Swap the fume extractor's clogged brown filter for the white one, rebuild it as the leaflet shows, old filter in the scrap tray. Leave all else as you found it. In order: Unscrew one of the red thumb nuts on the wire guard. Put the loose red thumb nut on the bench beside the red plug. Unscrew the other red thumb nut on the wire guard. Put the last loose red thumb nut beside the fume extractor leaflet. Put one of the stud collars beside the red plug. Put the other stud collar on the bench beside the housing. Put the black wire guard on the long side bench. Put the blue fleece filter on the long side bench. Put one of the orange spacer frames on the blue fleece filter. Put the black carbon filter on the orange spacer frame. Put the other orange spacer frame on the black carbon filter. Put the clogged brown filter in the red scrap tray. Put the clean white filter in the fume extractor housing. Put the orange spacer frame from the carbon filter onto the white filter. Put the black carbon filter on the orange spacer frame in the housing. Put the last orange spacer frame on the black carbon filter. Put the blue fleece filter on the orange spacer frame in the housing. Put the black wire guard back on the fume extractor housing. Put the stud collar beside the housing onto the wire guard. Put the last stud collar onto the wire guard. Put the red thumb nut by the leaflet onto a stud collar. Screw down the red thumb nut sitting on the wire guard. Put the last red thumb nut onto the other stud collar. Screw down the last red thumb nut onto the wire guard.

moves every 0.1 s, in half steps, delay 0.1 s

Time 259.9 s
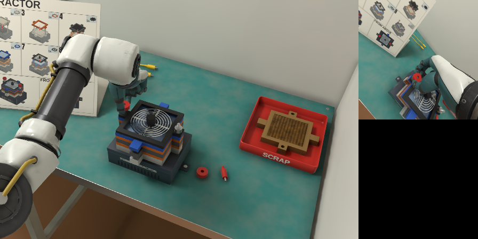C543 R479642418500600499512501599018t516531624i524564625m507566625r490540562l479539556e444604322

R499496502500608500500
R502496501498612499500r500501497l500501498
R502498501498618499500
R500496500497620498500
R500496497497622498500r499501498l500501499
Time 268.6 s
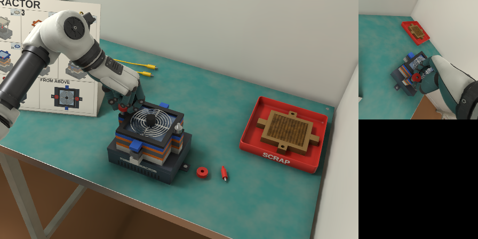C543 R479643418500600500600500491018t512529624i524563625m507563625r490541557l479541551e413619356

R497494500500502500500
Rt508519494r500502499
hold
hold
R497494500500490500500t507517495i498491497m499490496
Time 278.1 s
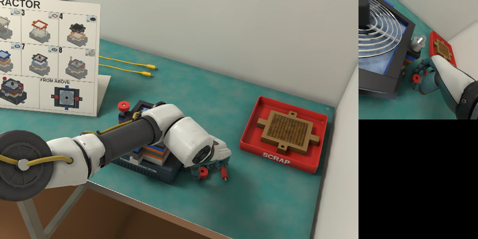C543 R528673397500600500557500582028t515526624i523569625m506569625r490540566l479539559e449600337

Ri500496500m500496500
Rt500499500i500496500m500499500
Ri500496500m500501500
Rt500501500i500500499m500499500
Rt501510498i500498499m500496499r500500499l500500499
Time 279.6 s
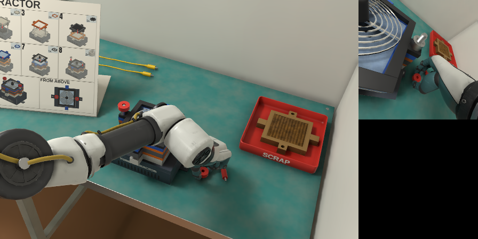C543 R528674397500600500557500582019t515530624i523564625m506565625r490540559l479539553e449600337

R496458499500498500500i499493498l500501499
R494434501500490500500t501516496m500491497r499501499l500501499
R488418503500480500500t501516495i499492498
R481404506500470500500t501517495r500501499l500501499
R477400508499464502500t501518494i499491497m499490496r500501499
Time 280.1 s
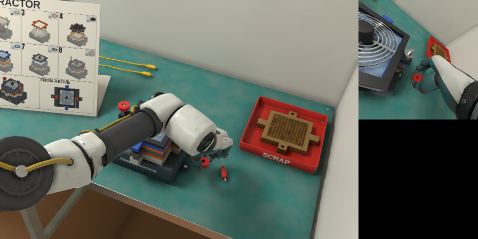C543 R527663397500600500551500586019t515530624i523563625m506565625r490541557l478541551e452597330

R479394509499460502500
R479398509500460500500r500502499
R479404509502460501500
R476416510500460503500
R476432510500460503500
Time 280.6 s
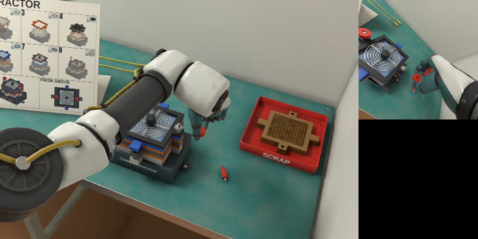C543 R522639399501600500521500598019t515530624i524563625m505565625r490543556l478542551e460584321

R477446511500460500500
R479464509500460500500
R479478509500460500500
R477494508500460503500
R477500508500460500500
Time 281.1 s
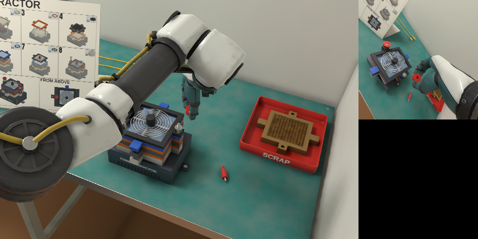C543 R517628402501600500487500599019t515530624i524563625m505565625r490543556l478542551e463580325

R476506510500460500500
R479506509500462500500
R480514508499468502500
R484520506500476500500
R489528502500486500500
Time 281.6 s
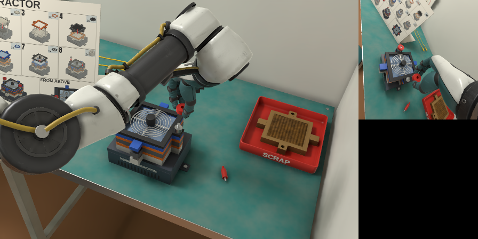C543 R512630404500600500456500590018t515530624i524563625m505565625r490543556l478542551e462583336

R496528499
R497520498
R498508499
hold
R496496499
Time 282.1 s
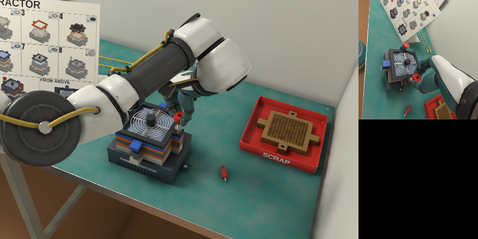C543 R512637404500600500450500587018t515530624i524563625m505565625r490543556l478542551e461585340

hold
hold
hold
hold
hold
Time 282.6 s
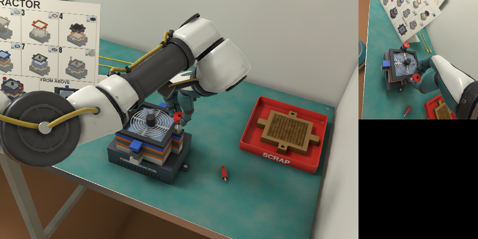C543 R512637404500600500450500587018t515530624i524563625m505565625r490543556l478542551e461585340

hold
hold
hold
R497496498
hold
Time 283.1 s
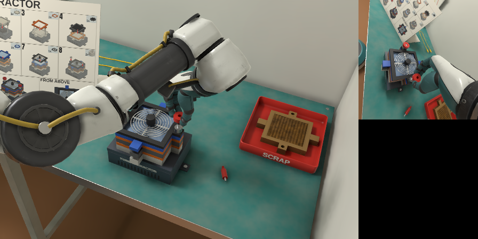C543 R512637404500600500450500587018t515530624i524563625m505565625r490543556l478542551e461585340

R495500497
R492506497
R494508498
R496506499
R498504499
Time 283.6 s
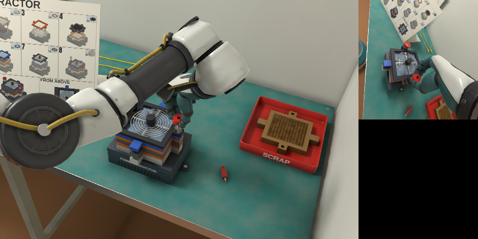C543 R511638404500600500450500587018t515530624i524563625m505565625r490543556l478542551e461586339

R497504498
hold
hold
hold
R496504499
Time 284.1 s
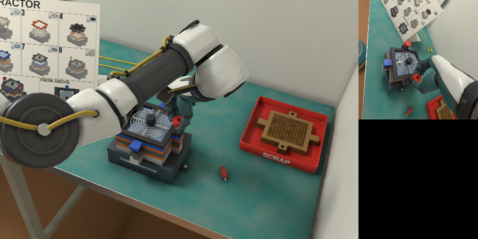C543 R511639404500600500450499587018t515530624i524563625m505565625r490543556l478542551e460586340

R496508499498504499500
R498508499498528499500
R498500499498554499500
R497496498500572500500
R497498498501578498500
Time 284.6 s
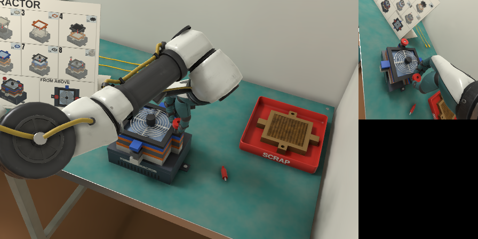C543 R511641404500600499466501594018t515530624i524563625m505565625r490543556l478542551e460588333

R497498498501582498500
R496498499501580498500t501517495i498492498m501489496
R497496500500580500500
R497496500500580500500
R497498500500586500500
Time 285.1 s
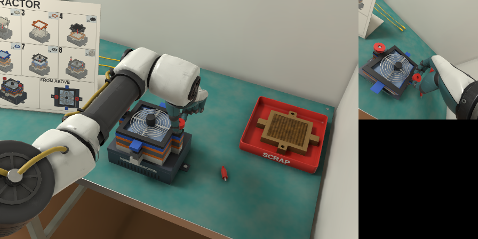C543 R511641404500600500532500595018t514531624i524563625m507565625r490543556l478542551e456588317

R497498500501592498500
R498498499501600498500
R498498499498612499500
R500498500497620500500
R500498500497622500500
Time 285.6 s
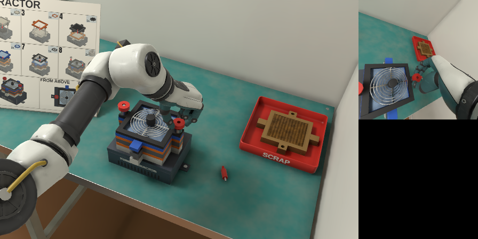C543 R511641405500600501591500542019t515530624i524563625m507565625r490543556l478542551e445604326

R500498497498622499500
R498498496498622499500
R498496496498596499500t501510497i499496499m499494498
R497496498497540500500t500501500i500499500m500499500
R496498495497476500500t500498500i500502500m500502500
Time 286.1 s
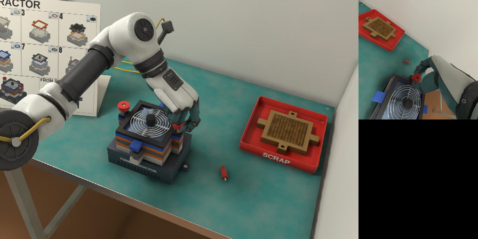C543 R512641405500600501584500446019t515530624i524563625m507565625r490543556l478542551e437607358

R496498495500424500500t500496500i500504500m501504500
R498498496500392500500t499494500i500508500m500507500r500499502l500499501
R498494499501378498500t499494500i500508500m500505500r500498504l500498504
R499494502501376498500t499496500i500505500m499503500r500496505l500499503
R496494502502376501500t500499500r500498506l501499506
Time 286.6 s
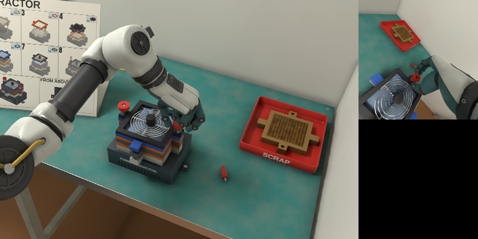C543 R512642404500600499600500502032t515523625i524570625m507571625r490542557l478541552e439609339

R495494504502380501500r500499503l501500503
R495492504503394500500r500499503l500500503
R497492505504406501500r500500502l500500502
R498494503503412502500
R499494502502416501500r500500502
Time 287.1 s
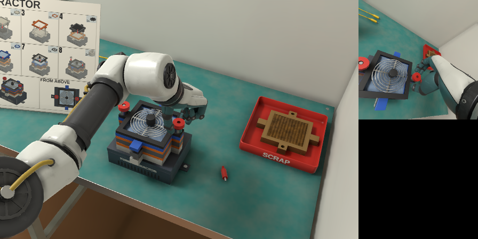C543 R511642404500600499558501582034t515522625i524572625m506571625r490539563l478540557e453593317

R499494502503420500500r500500502l500500501
R499492502503418500500t500506500i500495500m500495500l501499501
R498494503502418501500
R498494503502418501500m500495500
R495494504502426501500t500505500i500501500m501500500
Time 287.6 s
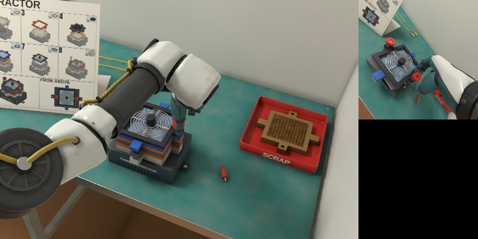C543 R512642404500600499491501600027t515526625i524569625m506568625r490540566l479539559e459588325

R494494501500442500500t500505500i500502500m500501500
R494496501500482500500t500501500i500499500m500499500
R497496500498526499500t500508497i499495499m499495498r500501499l500500499
R500496497500562497500t501516494i499491498m500491497r500500497l500500497
R497496498500576497500t501521493i499491498m500491497
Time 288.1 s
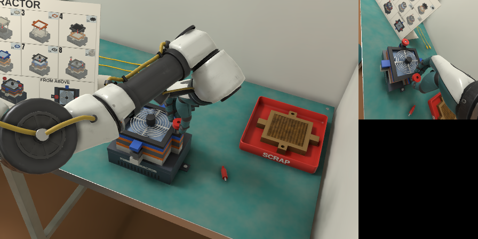C543 R512641404499600500462500592024t515528625i524567625m506566625r490540566l479539559e460587336

R496494499501580498500t502519494r500500497
R494496501500580500500t502517495i499492498m499491497r500500497l501501497
R496496502502580501500t502511497i499495499m499493498
R496496502503578500500t502512496r500500497
R497494500501582498500t502516495i499494498m500492497r500500497l500500498
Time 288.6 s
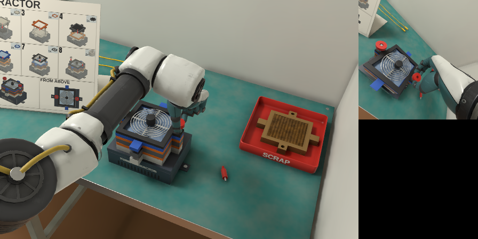C543 R511642404500600499527501596020t515530624i524565625m506565625r491540561l479540555e457588318

R497496500500588500500t503518494i499493497m500491496l500500498
R499496502500594500500r499501498l500500498
R499496502498604499500t502519494i499491498m499490496r499501498l500501498
R499496502498614499500
R499496502498622499500
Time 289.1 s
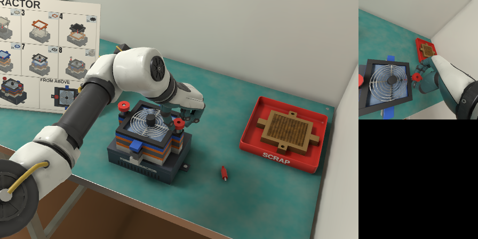C543 R511642404500600501586500551019t516530624i524565624m506565625r490540558l479540552e447602323

R500496500497622500500i498492498r500502499l500501499
R498496499497624500500
R498496499497618500500
R498494499497582500500
R497494498497538500500
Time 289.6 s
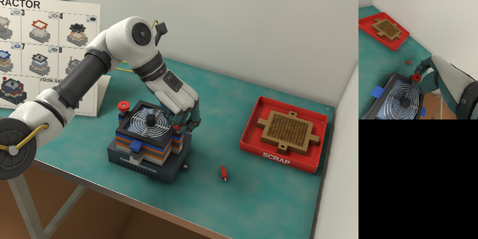C543 R511642405500600501588500453019t515530624i523564625m506564624r490542556l478542551e437608356

hold
hold
R498494496500488500500t503518494i499494498m500492497
R497494498500470500500t501508498i500497499m500496499
R498494496499434502500t500499500i500501500m500501500
